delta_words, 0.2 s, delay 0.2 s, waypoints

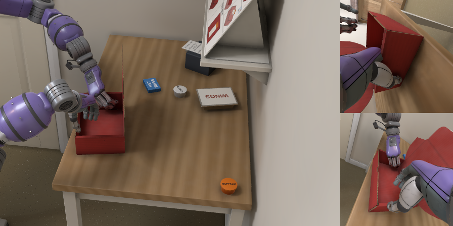R -228 988 1172, 5 100 6, 35 -7 93, 45, tips 15 17 124, 21 76 125, 4 77 125, -13 78 122. L -166 1083 1402, 64 76 10, -2 -11 99, 3, tips 18 -47 123, 21 -66 124, 4 -65 124, -12 -63 121. Base. Camera 1892, 3 63 78, 100 -4 0

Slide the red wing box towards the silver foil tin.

R left 13 up 6 near 37 tipaway 2 cw 8 tipright 1 close 1t500500500i499500500m500499500 L right 2 down 2 near 19 cw 3 close 3t501472484i500516495m500507498r500503499 B500500500
